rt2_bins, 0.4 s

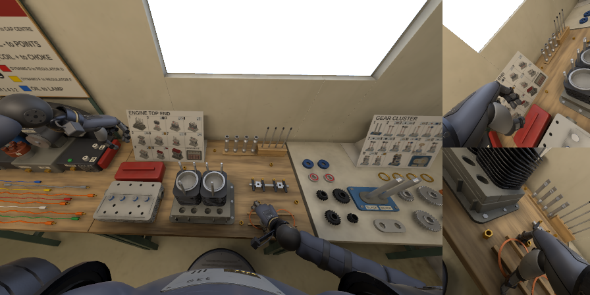R 323 -165 14, 4 -5 -100, 94 34 2, 94, tips 14 -8 124, 23 102 125, 7 100 125, -10 40 66, -21 39 60. L 469 372 353, 0 0 -100, -91 42 0, 24, tips 15 -27 124, 24 -67 125, 6 -67 125, -10 -40 66, -22 -39 59. Base. Head 2 49. Camera 127 3 739, 65 2 -76, 3 -100 0

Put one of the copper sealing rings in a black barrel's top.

0 128 128 128 128 128 128 20 129 130 128 128 126 129 128 127 128 128 128 128 128 128 128 128 128 128 128 128 128 190 128 128 128 128 128 128 128 128 128 128 128 128 128 128 128 128 128 128 128 128
